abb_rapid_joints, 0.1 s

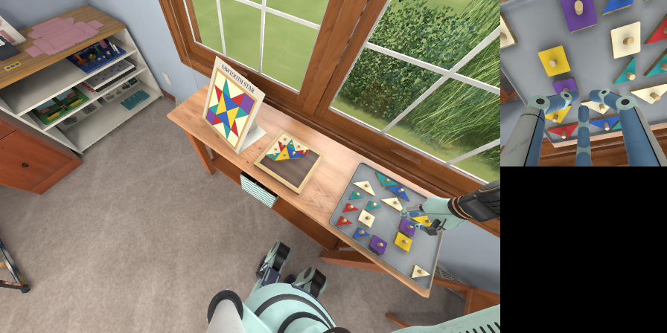R joints 18 29 101 6 40 -66, 454 -150 77, -1 1 -100, 72 70 0, 21, tips 0 -18 147, 16 9 146, -16 9 146. Torso joints 150. Base. Camera 32 247 689, 35 27 -90, 60 -80 0
MoveAbsJ [17.6,28.5,101.0,5.7,40.2,-66.0], vmax, fine, tool0;
g_MoveTo 20.6;
Set_thumb [0.0,-18.4,146.6];
Set_index [15.6,9.4,146.3];
Set_middle [-15.7,9.2,146.4];
Set_torso [149.7];
Set_base [0.0,0.0,0.0];

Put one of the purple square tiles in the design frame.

MoveAbsJ [20.7,31.1,98.7,6.1,40.0,-69.3], vmax, fine, tool0;
g_MoveTo 20.8;
Set_thumb [0.0,-17.9,146.6];
Set_index [15.5,9.4,146.3];
Set_middle [-15.4,8.8,146.3];
